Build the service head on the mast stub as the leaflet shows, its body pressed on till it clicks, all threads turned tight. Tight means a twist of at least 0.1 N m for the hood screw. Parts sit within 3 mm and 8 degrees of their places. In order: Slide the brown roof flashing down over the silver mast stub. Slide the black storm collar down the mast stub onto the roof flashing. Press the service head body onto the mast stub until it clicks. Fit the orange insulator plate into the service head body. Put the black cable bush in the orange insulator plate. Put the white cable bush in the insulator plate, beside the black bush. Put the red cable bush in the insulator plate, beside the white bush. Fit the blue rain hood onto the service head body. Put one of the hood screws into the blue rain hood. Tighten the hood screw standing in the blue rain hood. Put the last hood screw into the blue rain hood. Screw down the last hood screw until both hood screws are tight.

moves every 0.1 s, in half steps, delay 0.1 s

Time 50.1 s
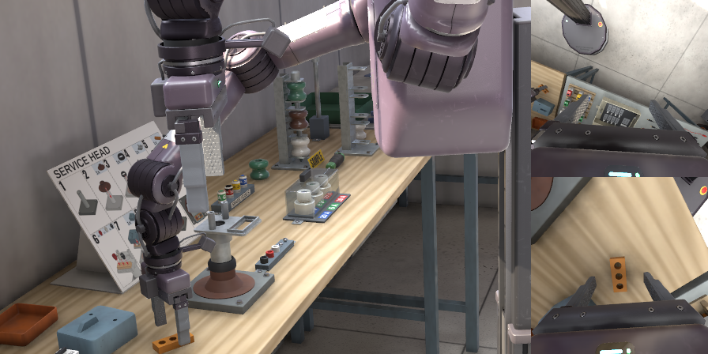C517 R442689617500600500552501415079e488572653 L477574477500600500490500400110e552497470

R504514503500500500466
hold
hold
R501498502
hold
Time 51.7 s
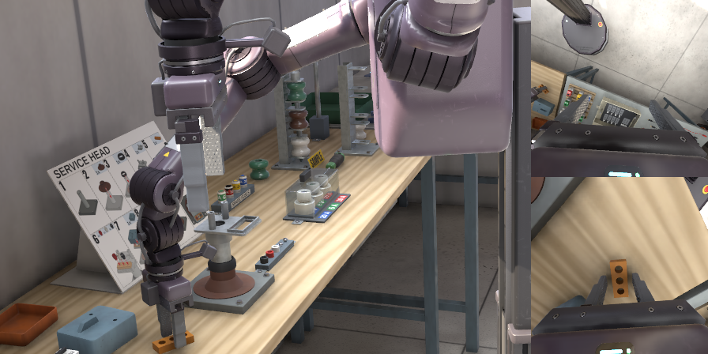C517 R442691617500600501552501415045e488573652 L477574477500600500490500400110e552497470

R503498501498500501460
R503498501498500501460
R503498501500500500460
hold
hold
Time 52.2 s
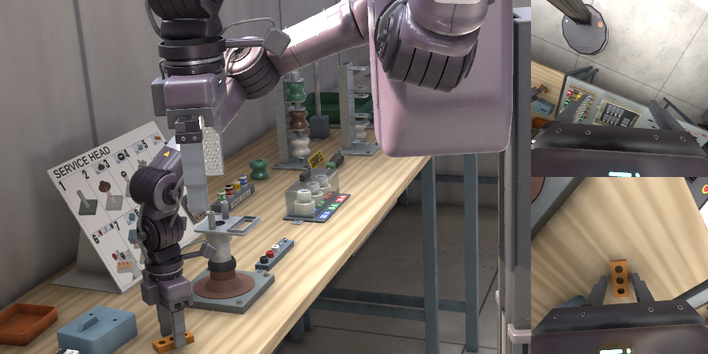C517 R442690617500600500552500415038e489573653 L477574477500600500490500400110e552497470

R504500503500500500469
hold
hold
hold
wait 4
R503464501500498500500e493472510
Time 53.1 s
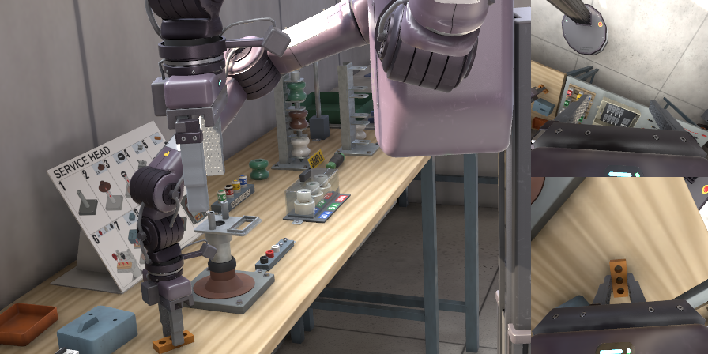C517 R442690617500600500552500415027e489573652 L477574477500600500490500400110e552497470

R504426503500494500500e492446530
R507396510500486500500e494430545
R516384521500478500500e502424556
R532386540500474500500e515420570
R548396559499474498500e531422580
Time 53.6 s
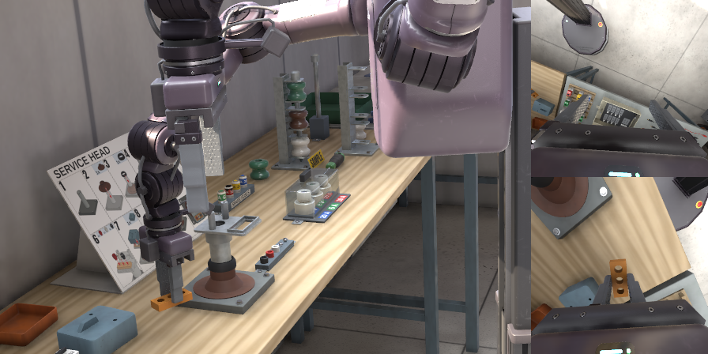C517 R444667620499600500563501422027e488559663 L477574477501600500490500400110e552497470

R555402571499476498500
R557408575499476498500
R560414578499476498500
R564422581501476497500
R568442590502474499500
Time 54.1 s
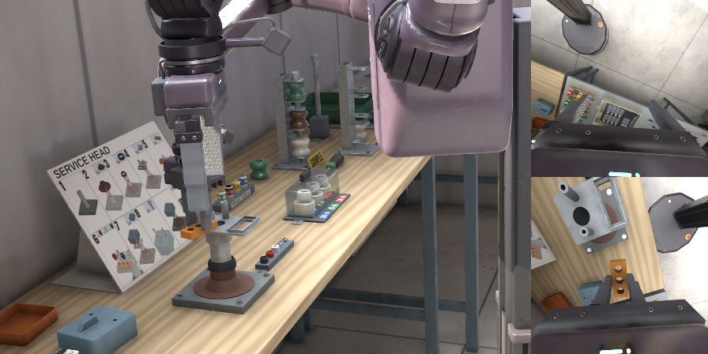C517 R459642640499600499579500439027e502540687 L477574477500600500490500400110e552497470

R573466596500474500500e596484570
R573498594500476500500e594502560
R565526582500478500500
R539550550502486499500e540534523
R515558517502494499500e499538503
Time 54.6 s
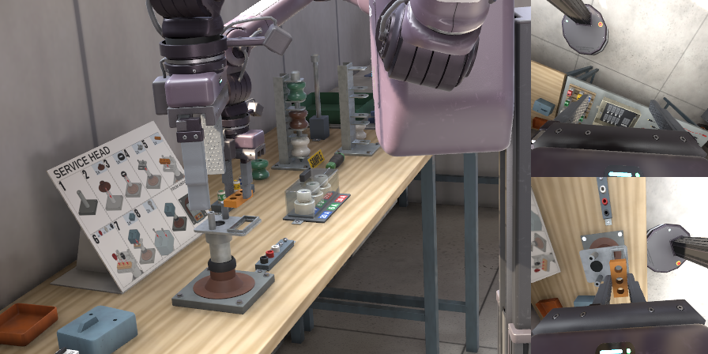C517 R478642664499600500591500458027e529541706 L478574478500600500490500400110e552497470

R501536502e490522498
R499510498500500500500e497510499
Re500504500
hold
R504498500501500502500
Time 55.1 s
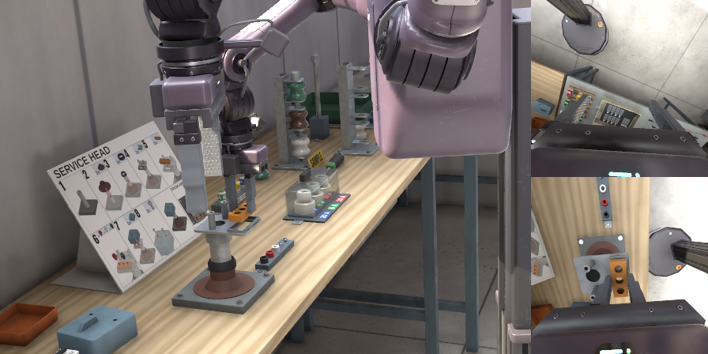C517 R477646664500600500591500459027e529544706 L477574477500600500490500400110e552497470

R501502502505500506500
R499506503511498510500
R499508503512498512500
R502510499511500510500
R504510500
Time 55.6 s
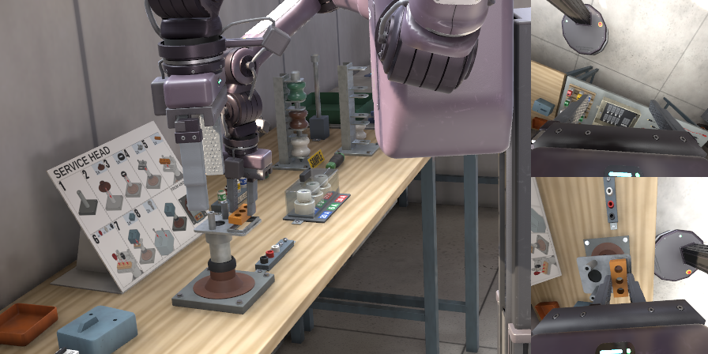C517 R477648664492599508591510460027e528544706 L477574477500600500490500400110e552497470

R504508500
R503506501
R502502499
R504500494
R507498490
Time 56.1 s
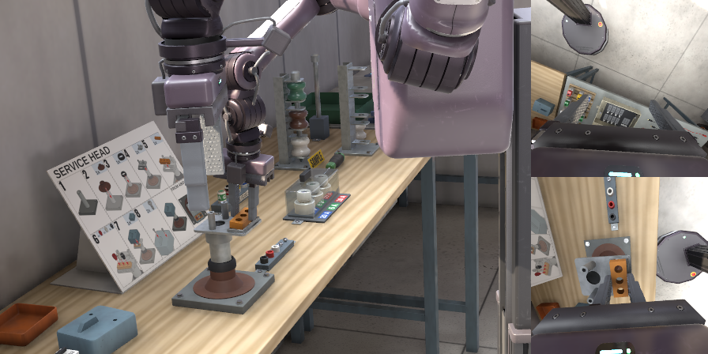C517 R477650664491599509591512460027e527545705 L477574477500600500490500400110e552497470

R506500493496500497500
R505502496490500493500
R505504497488498488500
R504504500488498488500
R504506500491500491500
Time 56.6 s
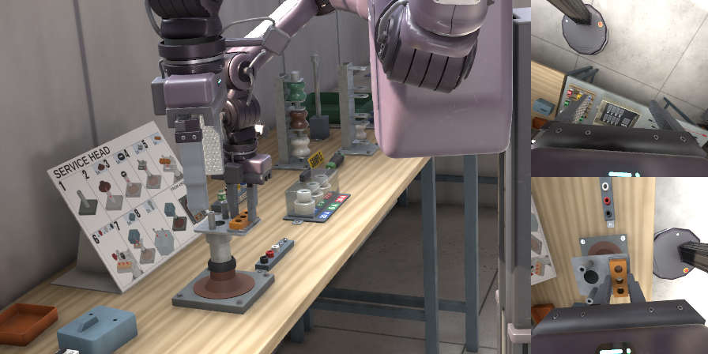C517 R477650663497600503591504460027e527545705 L477574478500600500490500400110e552497470

R504506503496500495500
hold
R504500503
hold
hold
R503498501499500498511
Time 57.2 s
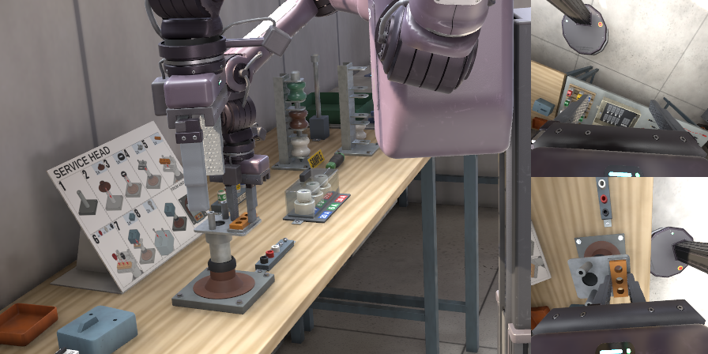C517 R477652664499600500591501460027e527546705 L477574477500600500490500400110e552497470

hold
hold
hold
R503494501
R502462499
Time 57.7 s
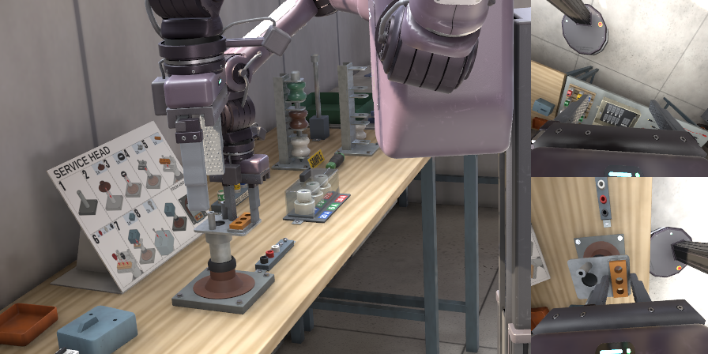C517 R477651664500600500591500460038e527546705 L477574477500600500490500400110e552497470

R503432507
R512438550
R523468591
R527518605
R524564599
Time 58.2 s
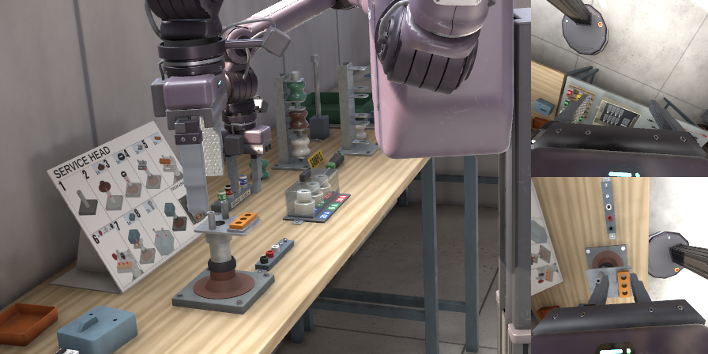C517 R481642679500600499591500459038e542546710 L477574477500600500490500400110e552497470

R519596584
R513610567
R510614550
R511610539e469536490
R508594523e464536488
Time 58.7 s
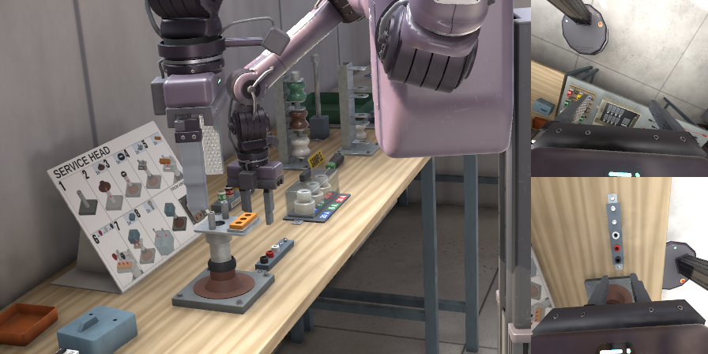C517 R484668697501600500591499460038e541551710 L477574478500600500490500400110e552497470

R505572506
R501538497
hold
hold
hold
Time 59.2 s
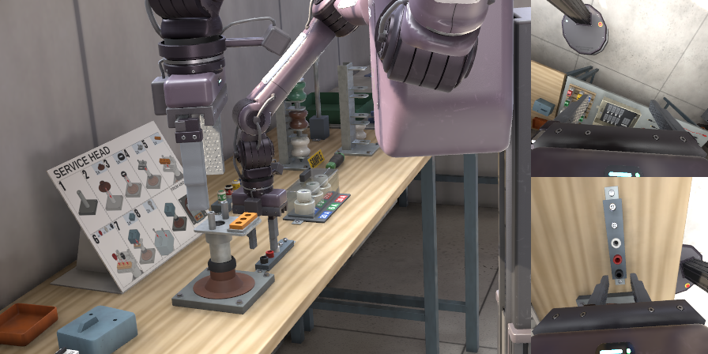C517 R485681698500600500591499460038e535557708 L477574478500600500490500400110e552497470

hold
hold
R499498498
hold
R501498497
hold
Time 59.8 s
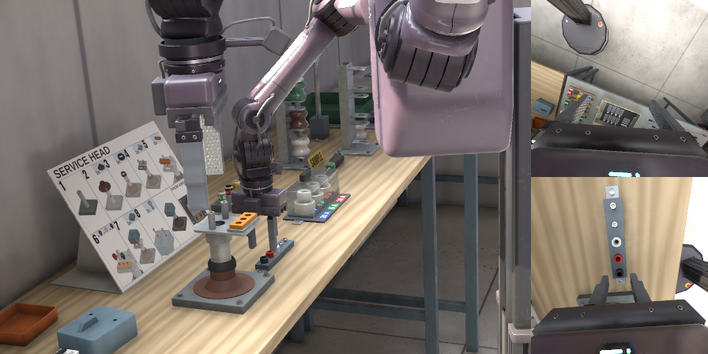C517 R485681698500600500591500460038e535557708 L477574478500600500490500400110e552497470

hold
hold
R502516499501500502494
R502532499
R503532501
R502524499
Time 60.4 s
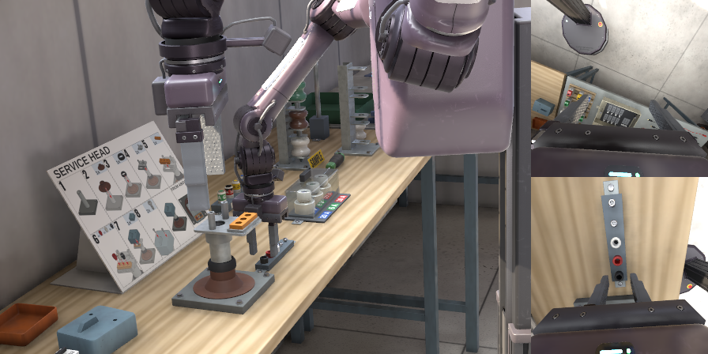C517 R485686698500600500591500460032e533559707 L477574478500600500490500400110e552497470

R502514499
hold
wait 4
R502498499500500500468
hold
hold
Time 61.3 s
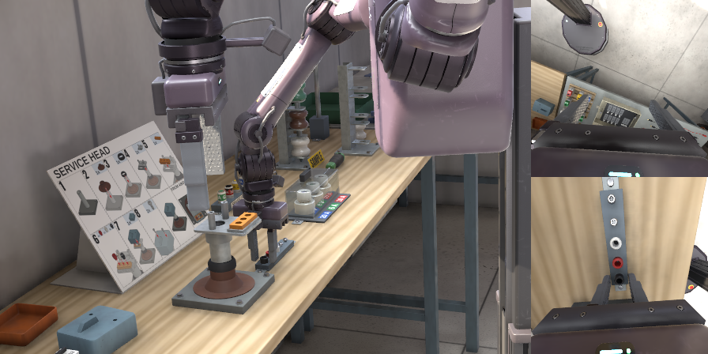C517 R485688698500600500591500460032e532560706 L477574478500600500490500400110e552497470

hold
hold
hold
hold
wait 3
R503462501
